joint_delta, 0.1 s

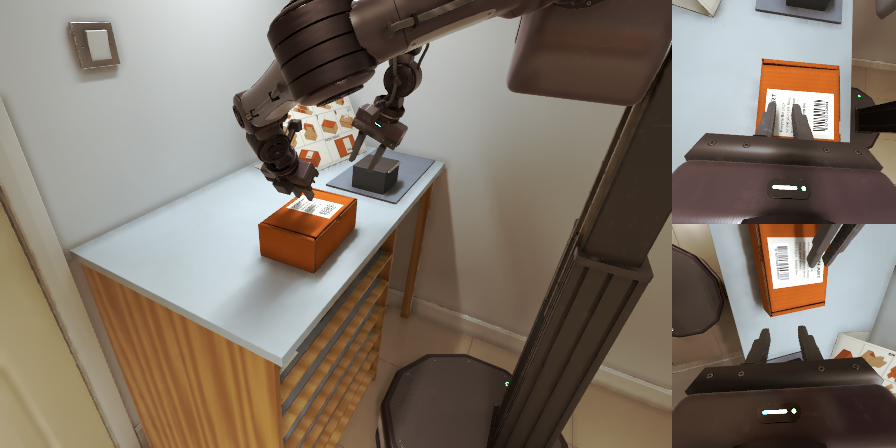R joints 86 14 -110 109 -72 -32 93, 411 -5 188, 35 2 -94, 94 3 35, 40. L joints 62 41 -91 78 -45 16 35, 513 93 117, 1 -61 -79, -100 -3 1, 22. Torso joints 860. Base. Camera 80 774 513, 39 -77 -51, -88 -47 4

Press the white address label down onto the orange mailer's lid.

R523577492564506501481500 L476542503576520465513500 T501 B500500500
